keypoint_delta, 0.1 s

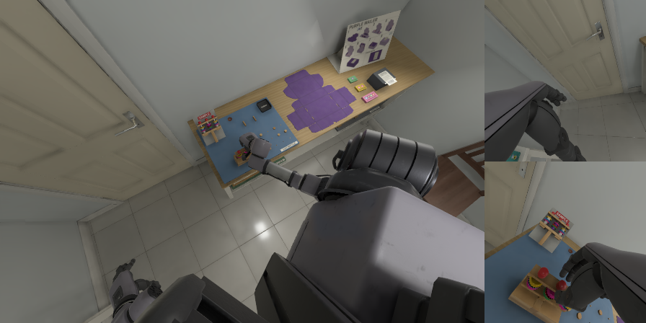R 19 875 371, 1 100 0, -49 1 87, 24, tips 15 27 124, 22 66 125, 5 67 125, -11 40 66, -27 38 59. L -346 696 -182, 0 100 0, 86 0 -51, 96, tips 15 12 123, 26 -105 124, 5 -106 125, -16 -106 122, -40 -102 103. Base. Camera 1861, 0 95 32, 100 0 0

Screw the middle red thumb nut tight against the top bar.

R501499500517500511480500489t500500500i500500500m500500500r500500500l500500500 L500500500500500500500500500 B500500500
